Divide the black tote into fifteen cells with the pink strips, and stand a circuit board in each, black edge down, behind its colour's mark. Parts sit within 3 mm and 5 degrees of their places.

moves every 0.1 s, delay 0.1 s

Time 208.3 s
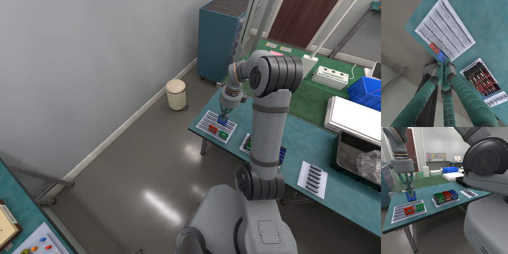C558 R549662368500600500556500583005e551553320

R553500479
R552500480
R551500480
R551500480
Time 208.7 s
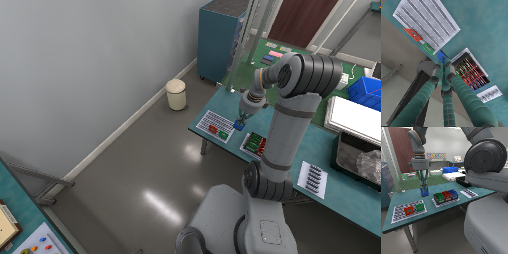C558 R574662358499600500556501583005e568550313

R552500480
R552500480
R552500480
R552500480
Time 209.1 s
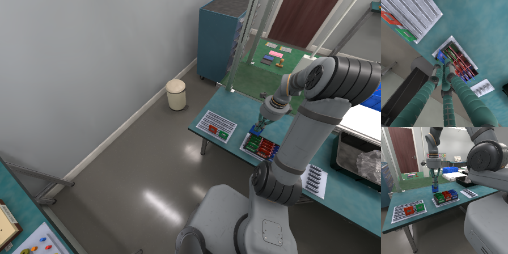C558 R596662350499600500556501583005e582549308

R552500480
R551501480
R550506480
R547511482
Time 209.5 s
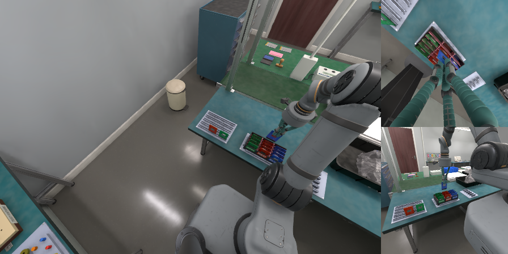C558 R616662342499600499556501583005e592550304

R533519487
R516523494
R505516499
R500505500
